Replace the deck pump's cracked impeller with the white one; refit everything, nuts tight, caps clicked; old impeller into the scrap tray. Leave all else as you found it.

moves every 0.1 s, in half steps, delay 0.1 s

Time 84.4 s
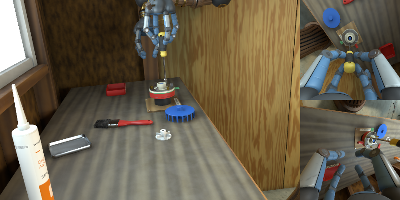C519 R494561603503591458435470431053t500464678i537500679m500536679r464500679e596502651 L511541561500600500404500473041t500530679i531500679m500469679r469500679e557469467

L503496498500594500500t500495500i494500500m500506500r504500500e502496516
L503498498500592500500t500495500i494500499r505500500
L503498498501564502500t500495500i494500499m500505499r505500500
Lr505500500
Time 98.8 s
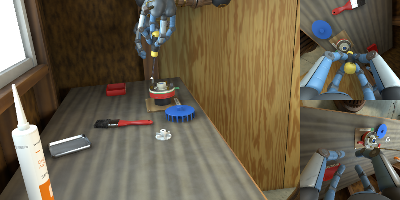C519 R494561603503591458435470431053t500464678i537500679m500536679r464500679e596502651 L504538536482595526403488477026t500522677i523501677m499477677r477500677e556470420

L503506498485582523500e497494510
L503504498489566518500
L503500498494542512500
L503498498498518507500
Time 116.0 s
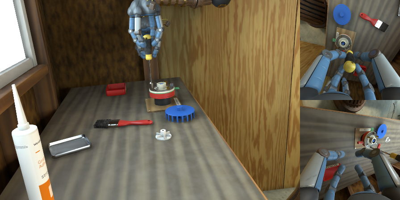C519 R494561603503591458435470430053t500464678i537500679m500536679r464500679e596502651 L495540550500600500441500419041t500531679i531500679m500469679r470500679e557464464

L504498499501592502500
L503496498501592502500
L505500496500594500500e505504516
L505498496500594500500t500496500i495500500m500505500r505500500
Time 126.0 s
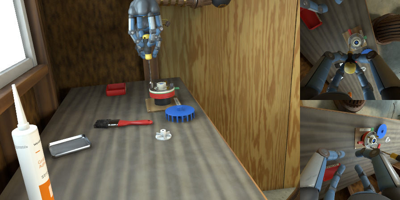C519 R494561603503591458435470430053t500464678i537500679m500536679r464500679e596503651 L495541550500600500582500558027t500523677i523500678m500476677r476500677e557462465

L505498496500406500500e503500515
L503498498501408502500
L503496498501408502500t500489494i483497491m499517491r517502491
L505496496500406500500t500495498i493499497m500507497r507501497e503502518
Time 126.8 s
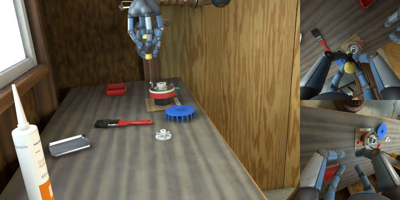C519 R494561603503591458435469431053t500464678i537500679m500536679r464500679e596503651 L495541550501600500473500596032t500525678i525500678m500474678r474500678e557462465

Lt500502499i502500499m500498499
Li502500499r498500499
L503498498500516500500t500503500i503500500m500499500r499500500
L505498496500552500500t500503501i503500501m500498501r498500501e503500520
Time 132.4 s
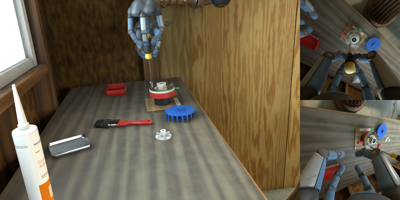C519 R494561603503590458435469431053t500464678i537500679m500536679r464500679e596502651 L495540550500600500600500509026t500523677i524500678m500477677r476500678e557462465

Re490502497 L505498496500408500500e505506516
L503496498500406500500
L503496498500406500500e503500518
L503496498500408500500
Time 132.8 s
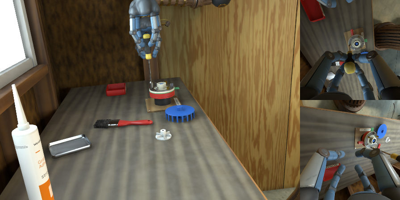C519 R494561603503591458435470431053t500464678i537500679m500536679r464500679e596502651 L495541550501600500569500572026t500523677i524500678m500477677r476500678e557462465

L503496498501408502500
L505498496501406502500e501500512
L505498496500406500500
L506496498500408500500t500489494i478501487r521498488
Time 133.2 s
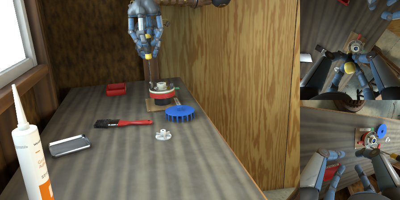C519 R494561603503591458435470431053t500464678i537500679m500536679r464500679e596502651 L495541550501600500505500600026t500523677i524500678m500477677r476500678e557462465

L506498498500428500500
L503498498500466500500
hold
hold
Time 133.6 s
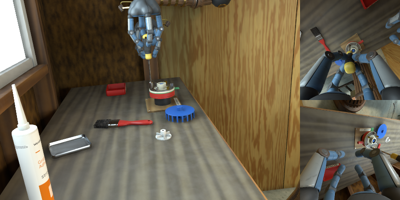C519 R494561603503591458435470431053t500464678i537500679m500536679r464500679e596502651 L495541550501600500473500596026t500523677i523500678m500477677r476500678e557462465

hold
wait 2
L505496496
hold
L505496496
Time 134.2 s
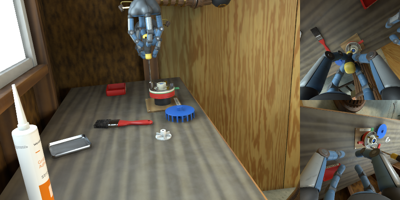C519 R494561603503591458435470431053t500464678i537500679m500536679r464500679e596502651 L495541550501600500473500596026t500523677i523500678m500477677r476500678e557462465

hold
hold
L505496496500506500500t500485491i472502483m499523486r527499483e503496518
L505494496500510500500t500484491i471502482m499525485r529499482
L503490498
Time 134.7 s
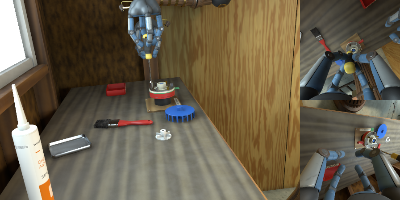C519 R494561603503591458435470431053t500464678i537500679m500536679r464500679e596502651 L495540550501600500477500597025t500522677i523500678m500477677r477500677e557461464

L503486498501502502500t500484491
L503482498
L503480498500504500500
L505482496500524500500
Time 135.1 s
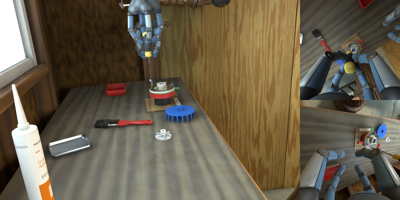C519 R494561603503591458435470431053t500464678i537500679m500536679r464500679e596502651 L495538550500600500478500598025t500522677i523500678m500477677r477500677e557460464

L508486497501548502500
L508488494501572502500e501500504
L510486493501588502500e501494502
L511484492501596504500e498498497
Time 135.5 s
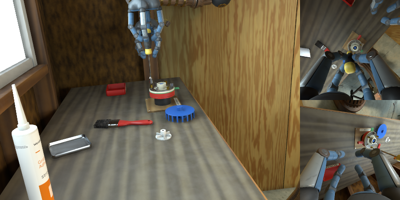C519 R494561603503591458435470431053t500464678i537500679m500536679r464500679e596502651 L496535549500600501530499596025t500522677i523500678m500477677r477500677e556458462

L515486487501598504500e496502488
L521488485502600506500e496498471
L526494481501602509500e494500462
L527494480500604510500e496500458
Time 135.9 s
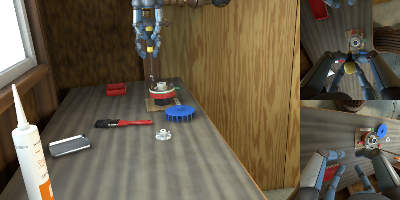C519 R494562603503590458435470431053t500464678i537500679m500536679r464500679e596502651 L499533547496600503588502548025t500522677i523500678m501477677r477500677e555457452

L529496479500606510500e496502458
L532500476498604511500e497506455
L532498476498604514500i470502481r529498482e499502451
L535500477496604515500e500504453
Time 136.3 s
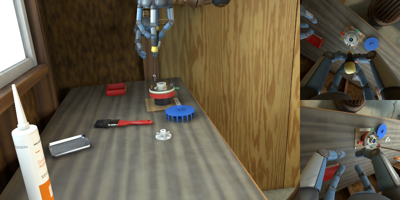C519 R494561603503590458435469431053t500464678i537500679m500536679r464500679e596502651 L505533542490599508595512470025t500522677i523500678m501477677r477500677e554457440

L535500477495604516500e501502457
L536500478493604518500e502500459
L535502477491602519500e504500458
L535500480491602519500e504496462
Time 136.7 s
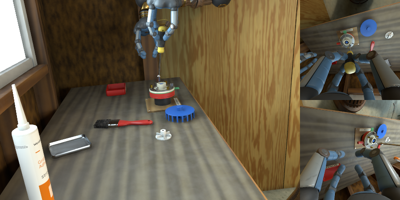C519 R494561603503590458435469431053t500464678i537500679m500536679r464500679e596502651 L512534538484598513543519411025t500522677i523500678m501477677r477500677e555456429

L532500479488602521500e503494470
L533502478487602522500e505494469
L533500481487602522500e504494472
L533502481484600522500e506492474
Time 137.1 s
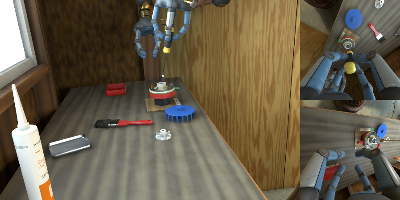C519 R495562603503590457435469431053t500464678i537500679m500536679r464500679e596502651 L519535534480596518465510407025t500522677i523500678m501477677r477500677e556454420

L531498482483600525500e505488479
L528506484482598523500e504492482
L523506488481596521500e503488490
L516508491478594521500e502490499
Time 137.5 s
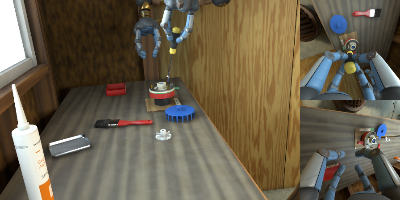C519 R494561603503591458435469431053t500464678i537500679m500536679r464500679e596502651 L524536531478595521411488457025t500522677i523500678m501477677r477500677e557450415

L509508496478592521500e501488504
L504510499480592520500e500488507
L504508499480592520500e499494508
L505506496479586518500e499494508
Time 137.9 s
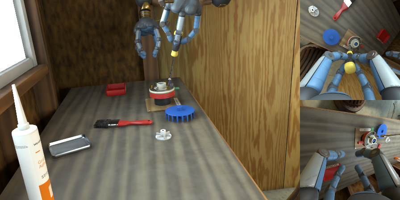C519 R494561603503591458435470431053t500464678i537500679m500536679r464500679e596502651 L525538531478595521408472527025t500522677i523500678m501477677r477500677e557447415

L505504496483570515500
L503502498488552511500
L503500498495526506500
L503498498500508503500
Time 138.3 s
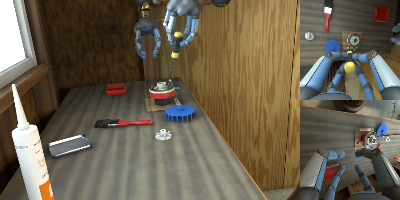C519 R494561603503591458435470431053t500464678i537500679m500536679r464500679e596502651 L525539531478595520428470563025t500522677i523500678m501477677r477500677e557446416

hold
hold
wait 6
Lm498524486r530498481
Le499496508
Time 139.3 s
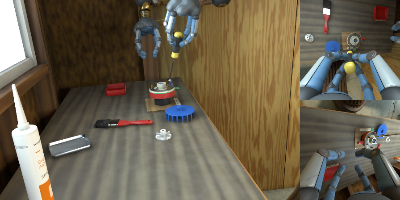C519 R494561603503591458435470431053t500464678i537500679m500536679r464500679e596502651 L525539531478595521429469564025t500522677i523500678m501477677r477500677e557447416

L504498499
hold
hold
L487506485510484490500
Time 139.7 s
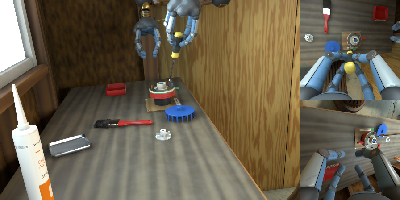C519 R494561603503591458435470431053t500464678i537500679m500536679r464500679e596502651 L525539531478595521429469564025t500522677i523500678m500477677r477500677e558445416

L471512474520470480500
L476510478517478485500
L494504492
L501498504
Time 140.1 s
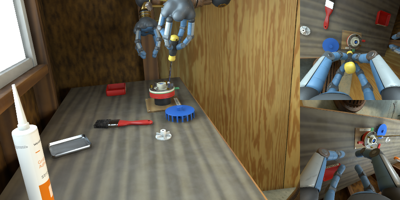C519 R494561602503591458435470430053t500464678i537500679m500536679r464500679e596502651 L520542528484595528418471550025t500522677i523500678m500477677r477500677e558452410

L500496510500496500500
L498496511504478495500
L498494507506466491500e497502512
L498496501502494499500
